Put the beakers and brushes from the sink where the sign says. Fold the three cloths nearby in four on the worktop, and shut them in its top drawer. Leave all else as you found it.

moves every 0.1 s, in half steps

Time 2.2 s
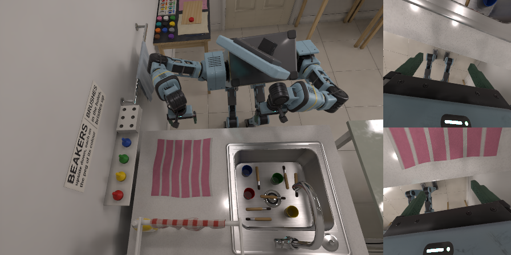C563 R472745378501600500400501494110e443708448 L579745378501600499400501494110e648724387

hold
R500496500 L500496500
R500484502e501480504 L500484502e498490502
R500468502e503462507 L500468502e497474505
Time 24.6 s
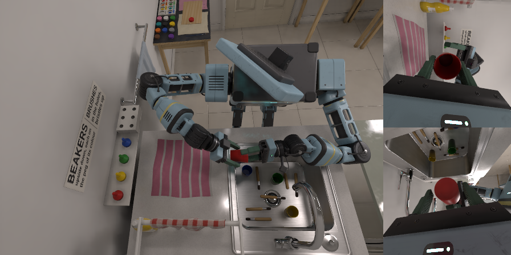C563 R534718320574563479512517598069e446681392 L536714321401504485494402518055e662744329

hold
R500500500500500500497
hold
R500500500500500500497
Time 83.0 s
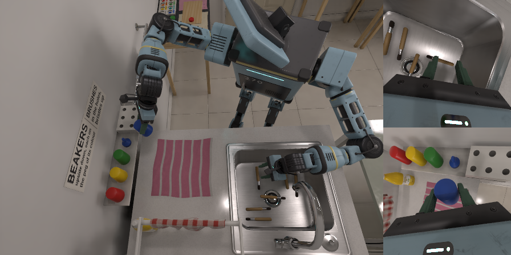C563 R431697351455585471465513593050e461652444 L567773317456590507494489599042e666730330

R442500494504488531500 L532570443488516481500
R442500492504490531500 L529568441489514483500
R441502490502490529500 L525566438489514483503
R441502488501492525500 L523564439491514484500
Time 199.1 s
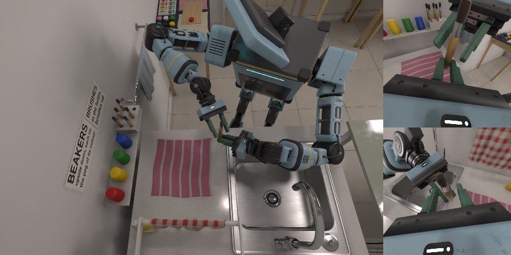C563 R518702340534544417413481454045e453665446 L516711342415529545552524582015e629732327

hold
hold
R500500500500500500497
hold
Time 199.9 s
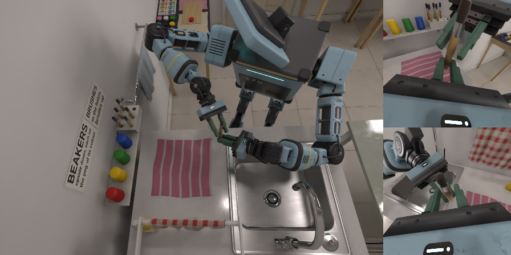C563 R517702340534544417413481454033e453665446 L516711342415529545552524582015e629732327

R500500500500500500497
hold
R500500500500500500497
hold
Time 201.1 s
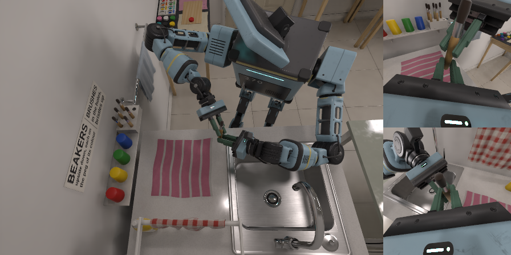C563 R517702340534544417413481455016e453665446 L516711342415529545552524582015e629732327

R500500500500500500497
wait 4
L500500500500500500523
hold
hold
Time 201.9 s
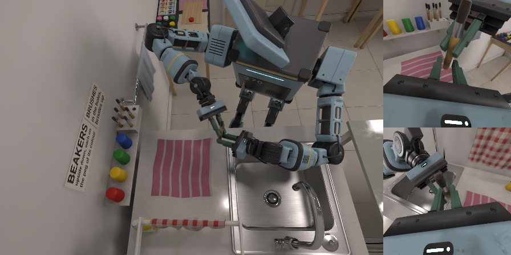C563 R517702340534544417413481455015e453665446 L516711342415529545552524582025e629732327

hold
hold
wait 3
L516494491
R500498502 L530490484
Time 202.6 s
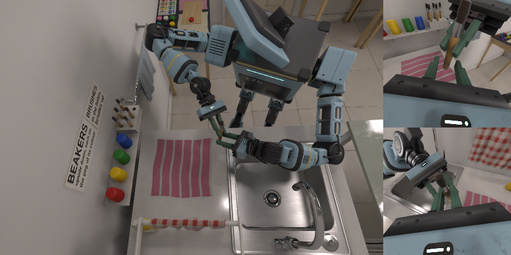C563 R517702340534544417413481455015e453665446 L517710341415529545552524582038e630732327

R494494511500502500500e495504515 L539494480495496495500
R483488523500504498500e493504531 L537500479490492490500
R465486529500512498500e491508543 L528508483485488485500
R451488530500522498500e490512547 L517516487482484480500
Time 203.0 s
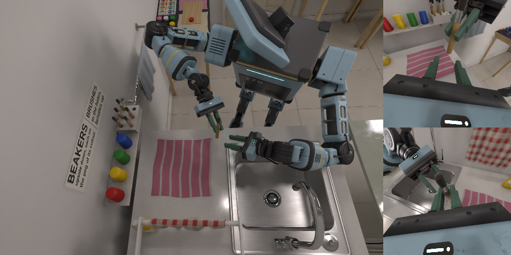C563 R513700344531544415411482458015e452666452 L524710337415538538549526583038e638728325

R442492524503528497500e489516543 L513520488480484477500
R437494519503532495500 L515518489480484477500
R435496519501534494500 L517518489480484477500
R437496519501534496500 L515518489480482477500
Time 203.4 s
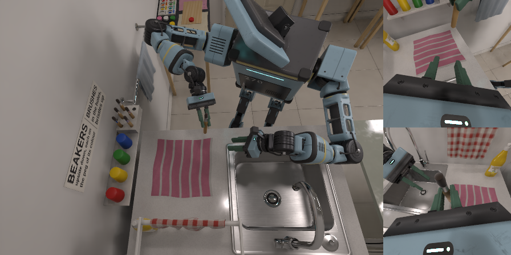C563 R500699349512544411403486480015e449669461 L527714335420556521543530585038e640720322

R437494519501532496500 L515518489480482479500
R434494521501532496500 L517518489480484479500
R434496521501534496500 L517518487480484477500
R436496521501534496500 L517516489480484477500e491462492
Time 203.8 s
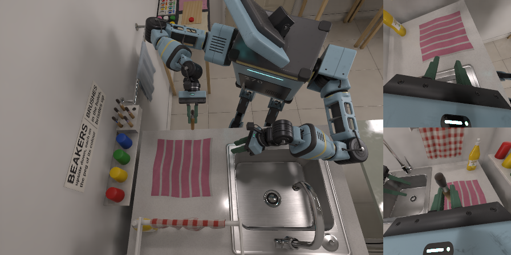C563 R486697353492545411401490504015e449671467 L531718332428570501537537585038e639714321

R436496521501532496500 L517516489482484478500
R434494521501534496500 L519516488480482477500
R436494521501534494500 L519514490480482479500
R436496523503534495500e498508510 L517514489480484479500
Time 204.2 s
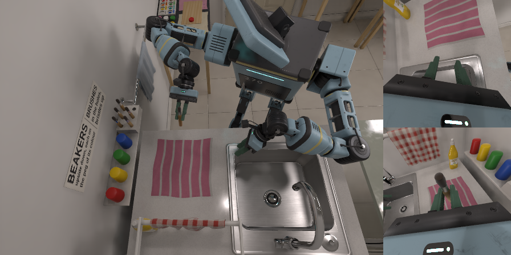C563 R474697357474546415404493525015e449673471 L534721330440578484533542584038e636707320

R436496523503534497500 L517516489480484477500
R436496523501532496500 L519514490480484477500
R437494526501532496500 L521514490480484477500
R438496530501534496500 L521514490480482477500
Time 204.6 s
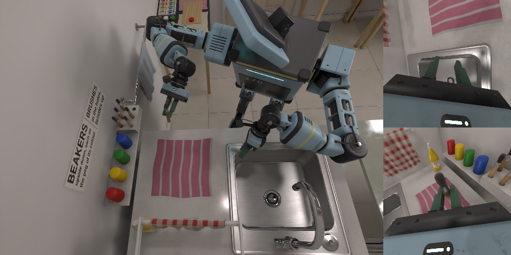C563 R458696363454549426414496550015e449674473 L539725328458583464530550581038e631702320

R442500535501534496500 L519512490480482479500
R445500539501534494500 L519510490482484480500
R446500544501534494500 L514510493485488483500e476474505
R447502546501532496500e498512510 L511506494488490487500e481472504
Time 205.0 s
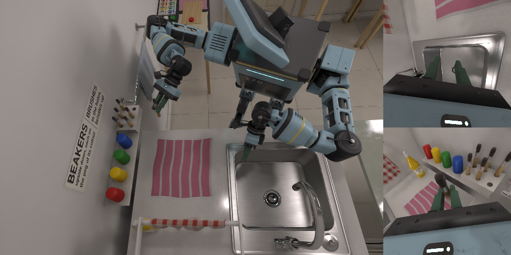C563 R446696372439552440429499570015e449674475 L543728326475582449529556577038e625697321

R448502544501532496500 L507502497493494492500e491484502
R447504546503534497500
R449500546503534497500
R449502546501532494500
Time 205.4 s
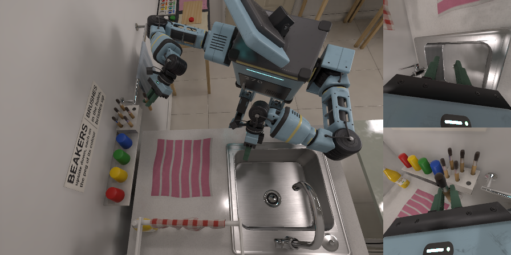C563 R434696382428554457448499586015e449676477 L543728325480582446529558577038e623695321

R450502545501532494500
R450502543501532496500
R451504527500524498500
R451508510500514498500
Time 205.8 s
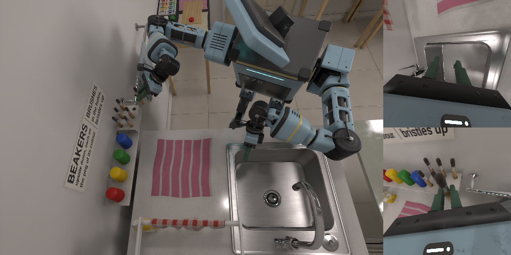C563 R423697390422557473468501595015e449677479 L543728325480582446529558577038e623695321

R449512497
R451510490500502500500e496512491
R462508488e496510491
R473506490e499500494
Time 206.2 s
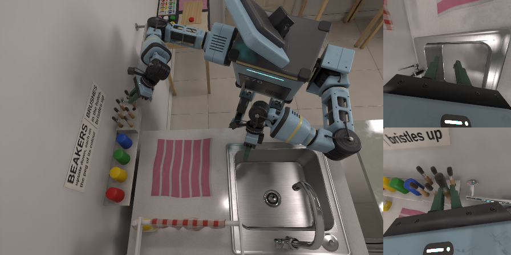C563 R414699389422558476471500596015e448679477 L543728325480582446529558577038e623695321

R487502495e500498498
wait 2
R500500500
hold
R500502498
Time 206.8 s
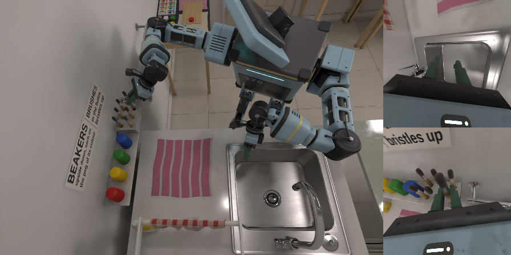C563 R412700388422558476470500596015e448679477 L543728325480582446529558577038e623695321

R500504498
R500508498
R500512500
R500514500
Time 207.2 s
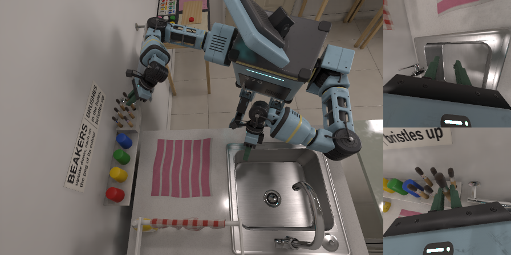C563 R412702388422557476470500596015e448679477 L543728325480582446529558577038e623695321

R500514500
R500514500
R500514500
R500518500
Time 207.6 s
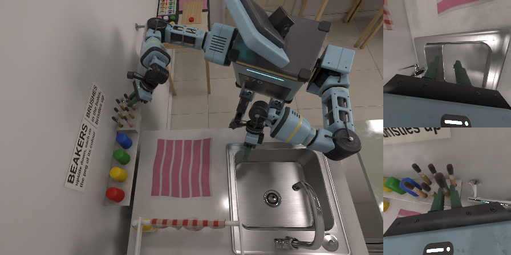C563 R412704388422557476470500596015e448680477 L543728325480582446529558577038e623695321

R500522500
R500524500
R500524500
R500520500
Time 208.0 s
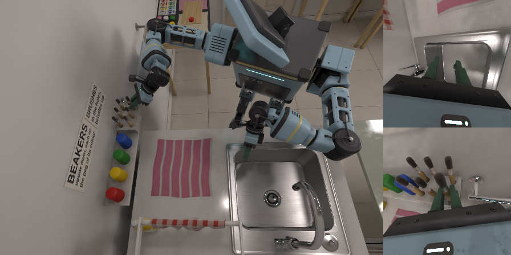C563 R412709388422557476470500596015e447682478 L543728325480582446529558577038e623695321

R500514500
R500508500
hold
hold
hold
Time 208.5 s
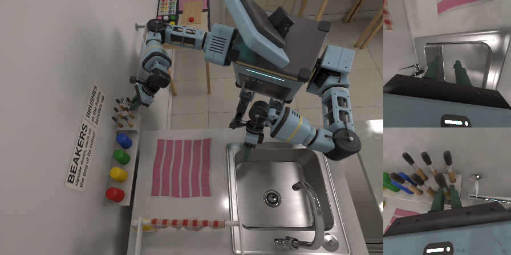C563 R412711388422557476470500596015e447682478 L543728325480582446529558577038e623695321

R500500500500500500512
hold
hold
hold
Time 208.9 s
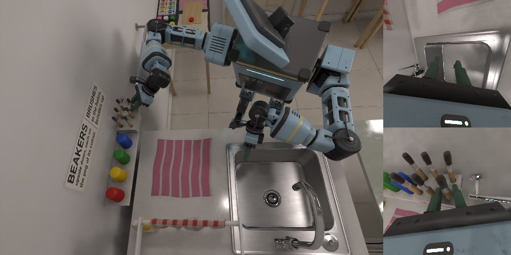C563 R412711388422557476470500596027e447682478 L543728325480582446529558577038e623695321

hold
hold
R510496502
R519492506
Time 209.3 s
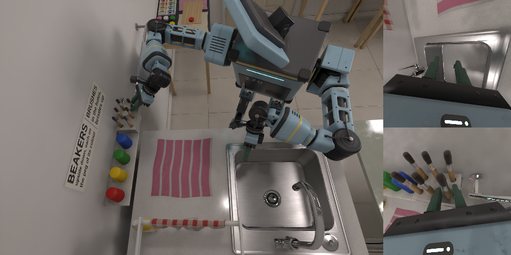C563 R413711388422557475470500595027e447682478 L543728325480582446529558577038e623695321

R530488511
R540486513
R544484513
R542484513
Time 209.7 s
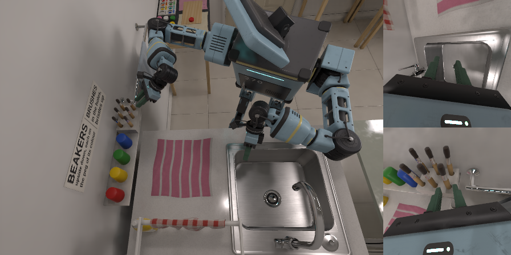C563 R422708391422557475470501595027e448682479 L543728325480582446529558577038e623695321

R534486511
R525490509
hold
hold
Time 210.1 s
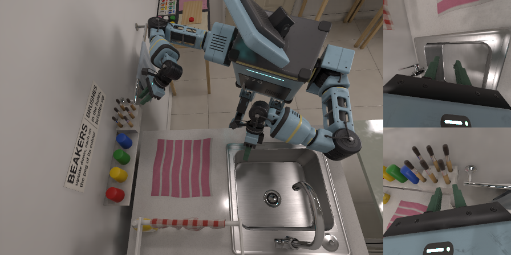C563 R426706393422557475470501595027e448681480 L543728325480582446529558577038e623695321

R500502500
hold
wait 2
R500492500 L500494500
R502472502500500502500e509458506 L500474500498500502500e501500506
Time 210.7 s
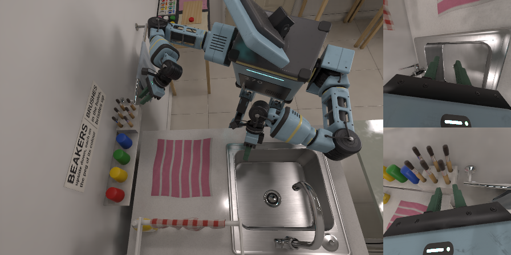C563 R426706393422558475470500595027e448681480 L543728325480582446529558577038e623695321

R501452504498500502500e518420512 L502452500e501492515
R501438504496500501500e523400515 L502440502498500502500e502478521
R501442504e526400512 L502444502e501476523
R501450504500502500500e527406508 L500452500e505474524
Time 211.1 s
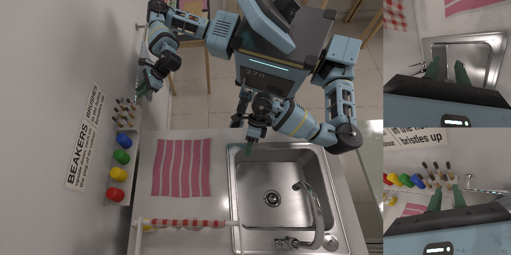C563 R426691393421556474470502595027e453661482 L544713326479580445528559575038e623691325

R500464502e526414503 L500464500e509476526
R498476498502500498500e527416498 L500476500e510482531
R497490495e529420490 L498490498502500498500e511492533
R497510495505500497500e517454485 L498512498505500497500e506514522
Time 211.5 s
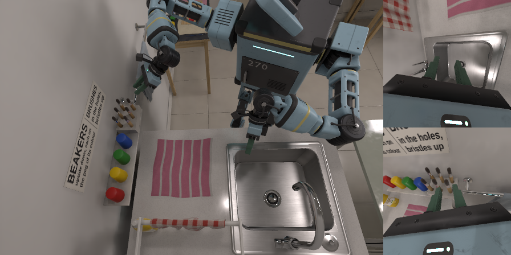C563 R426687393421556475471502596027e459643482 L544709325479581445528559576038e625687331

Re504488491 L498516498
R498510498
R500492500
L502492502
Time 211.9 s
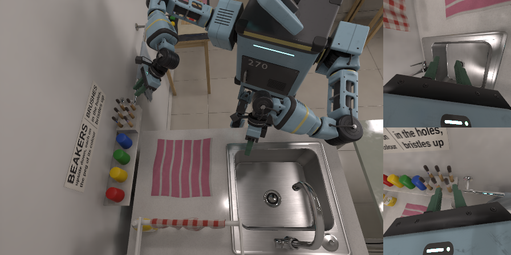C563 R426689392422558476471500596027e459641480 L543711325480582447529557577038e625689332

R507498504500500500504
R520504502501502496500
R536510504500504492505
R556516508501506488500
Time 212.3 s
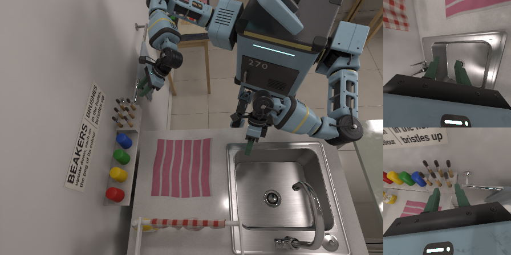C563 R431690393424561477472501596036e460641480 L543711325480582446529557577038e625689332

R569522513501510486504
R575524512499510484500
R576524510499510484505
R573526511501510484500
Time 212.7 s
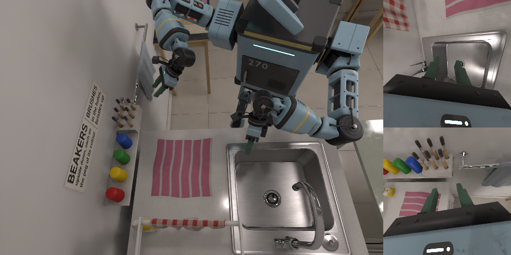C563 R448696396430569483480504598045e461637476 L543711325480582446529557577038e625689332

R569524511501508484500
R558518508501506486500
R540512506502504490500
R518506502501502496500
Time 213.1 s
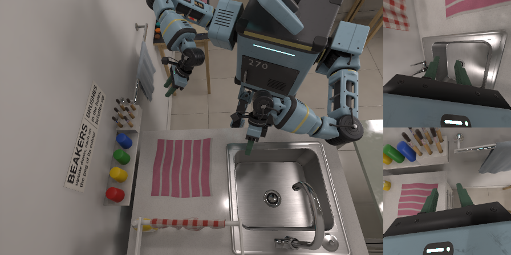C563 R459699397436575486484504599045e463634472 L543711325480582446529557577038e625689332

hold
hold
hold
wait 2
R498498502500502500500
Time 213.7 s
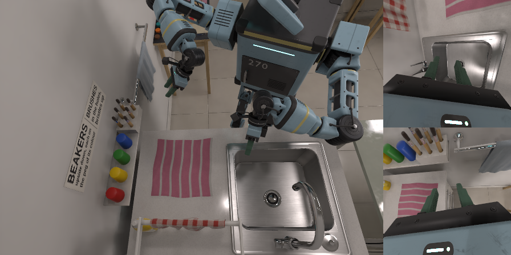C563 R459699397436575486484505599045e463634471 L543711325480582446529557577038e625689332

R494498507500504500500
R489498512498506500500
R482496519496508499500
R477496524496512499500e499504526
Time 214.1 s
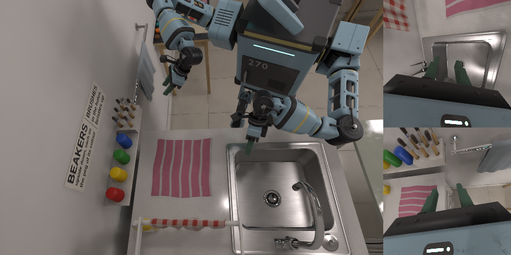C563 R456699400435575488490506599045e462635474 L543711325480582446529557577038e625689332

R473496529496514499500e500504529
R471496533497516497500e499506535
R467494538495518497500e499508545
R466500544493520496500e499514545
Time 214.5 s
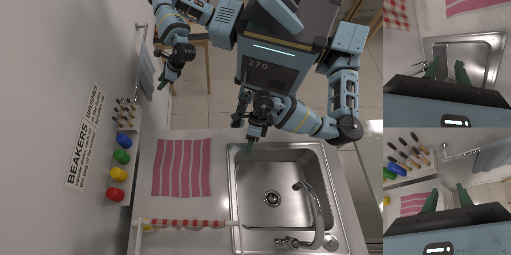C563 R450698406436576493500509600045e462637482 L543710325479582446529558577038e625689332

R468506546493522494500e496520546
R467506548491522492500e498526549
R469512549492524490500e496530548
R473518550492524490500e494538548
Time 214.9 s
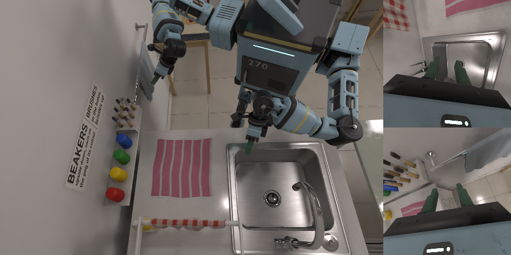C563 R442700418441580500520515597045e461643492 L543710325480582446529557577038e625689332

R479522549490524488500e496542548
R484532546491522486500e495548544
R489536541491522484500e495550542
R495540534490520481500e495558534
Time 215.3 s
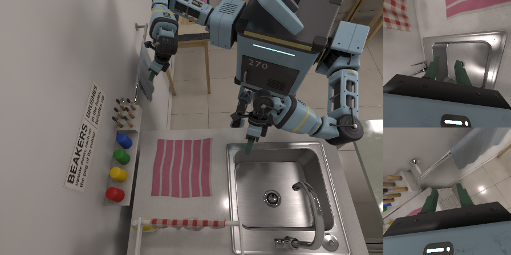C563 R439706427449586502535519592045e460653502 L543710325479582446529558576038e625689332

R503550523492518480500
R510550512490514479500e492566519
R516550503492512480500e489570512
R524552493492508480500e488574498
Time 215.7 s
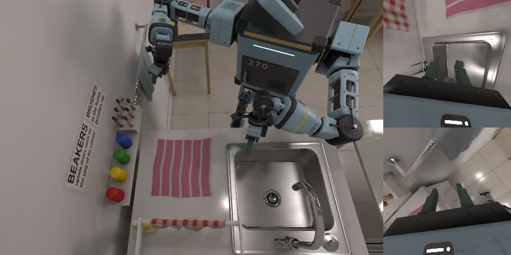C563 R441718429465594501549518585045e458667506 L543710325480582446529557577038e625689332

R530552482492506478500 Le500502500
R536550473494502478500e490572481
R542550464496498479500e485584466
R545534452495496483500e484562458
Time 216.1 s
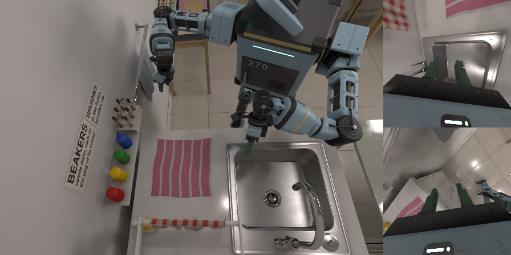C563 R449728424479598498552513584045e455683502 L543711325480582446529557577038e625690332

R550530447497492485500e486548452
R558526441497488485500e486544442
R560526441499488487500e487540436
R555516442500486490500e489532434
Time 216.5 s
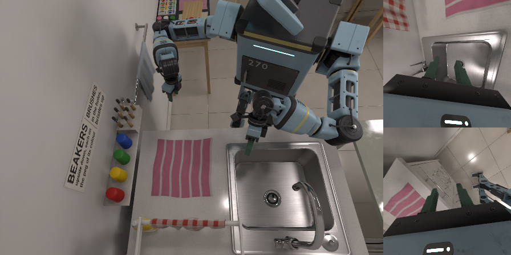C563 R462734411490599495546509588045e452692490 L543711325480582447529557577038e625690332

R555506444501484494500e490518430
R554502446503484497500e491508429
R552500450504484501500e493502427
R549494453503482503500e496494430
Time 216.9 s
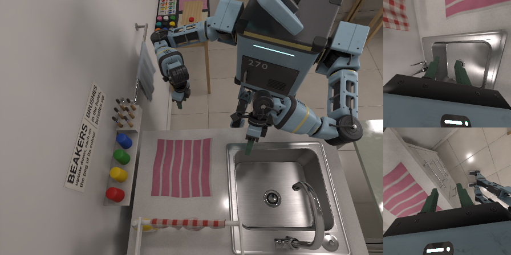C563 R472735401492600496537506593045e451695474 L543711325480582446529557577038e625690332

R546490459503482505500e498488434
R540490464503484507500e499484436
R536488467504486509500e503480439
R531484470504486509500e504474444
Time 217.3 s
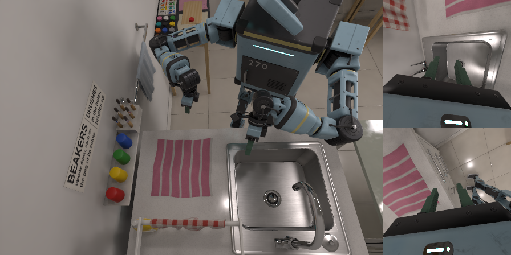C563 R482732393487599498524505597045e451692460 L543711325480582446529557577038e625689332

R528486475504488511500e506472450
R523492480504490511500e506476454
R518486481504490511500e507472458
R515490485504492511500e508476463
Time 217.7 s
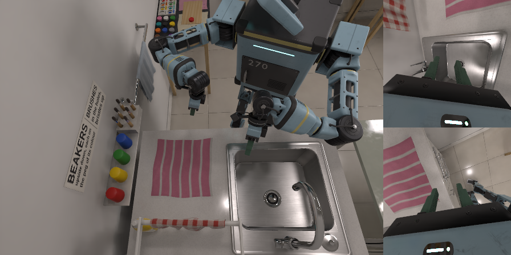C563 R487729388478598500515504599045e452686450 L543711325480582446529557577038e625690332

R511486486502492511500e509476469
R510490490502494509500e507478475
R508492491503496507500e507482479
R506492493501496506500e505486485
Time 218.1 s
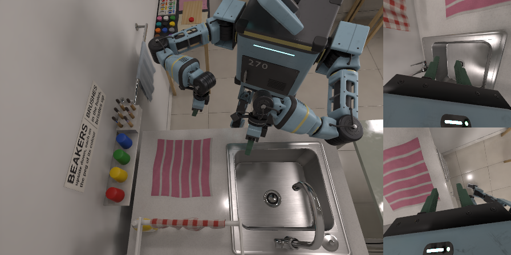C563 R489727385472596500511503599045e454681444 L543711325480582446529557577038e625689332

R503496497e502490490
R500498498502498502500e501494496
hold
R500498500
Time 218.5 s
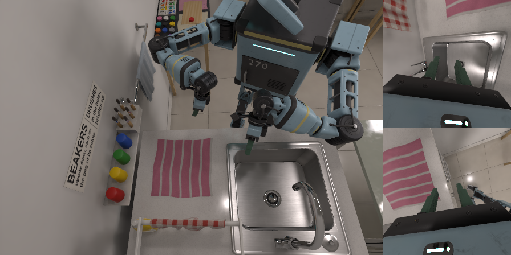C563 R489726385470595500509503600045e454679443 L543710325480582446529558577038e625689332

hold
hold
R490508490498502498500e498492502 L493508505504500501504e498492498
R480518479e498488502 L486520509508498500500e492488498
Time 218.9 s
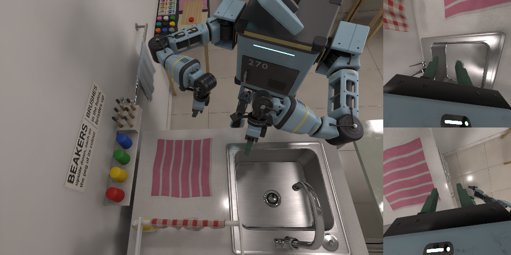C563 R489727384471596500510503599045e454679443 L543711326479582447529557577041e625689332

R466530468499504496500 L477534513513496499500e481500504
R458538458499504494500 L468542518516498499500
R454544456500504492500 L467548522518498500500
R455542454500504492500 L467548522519496498500
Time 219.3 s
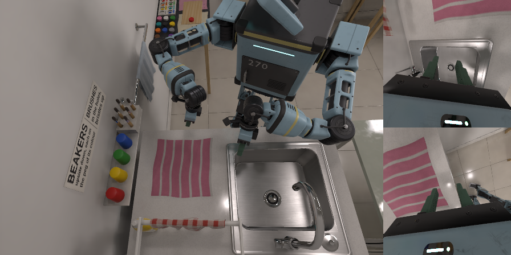C563 R481735376475597501513502599045e454681442 L537720329481588457527547584042e620691334

R457540454500504492500 L467544522519496498500
R455542452499504494500e508514481 L467546522518496500500
R453544453499504494500e508512479 L467546522518496500500
R455542454497504493500 L467546520518496500500
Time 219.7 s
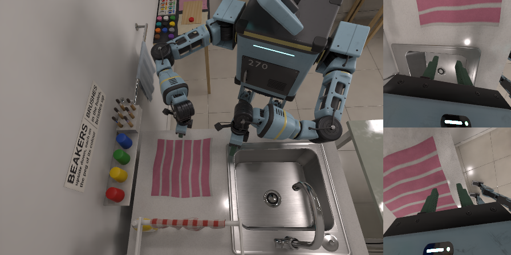C563 R470746365481598502516501599045e456685438 L529731334483594470525533591042e613696337

R455542454497504493500 L467546522518498500500
R457540454499504494500 L467544522516498499505
R465532464499502496500 L467544522516496499500
R475524474499502496500 L467546522519496498497
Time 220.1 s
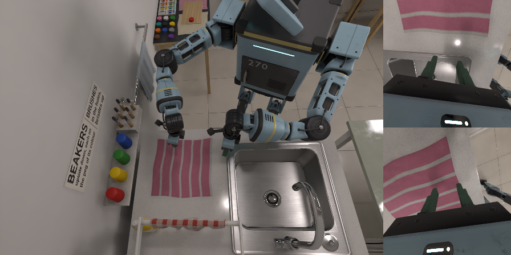C563 R461754356486599502519500598045e460689432 L521741338485597483522520595047e606701341

R487512485 L467544522519496498500
L469544522518496500500
L469544522518498500500
L469542522516498499500
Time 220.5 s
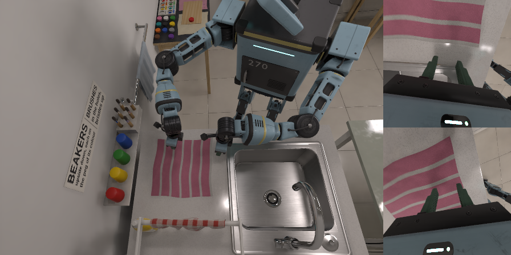C563 R461755355487599502519500598045e461690430 L514750343486599497520506598044e600706347

L472534517514496501500
L481524512510496500504
L491514506
L498504502502500500497
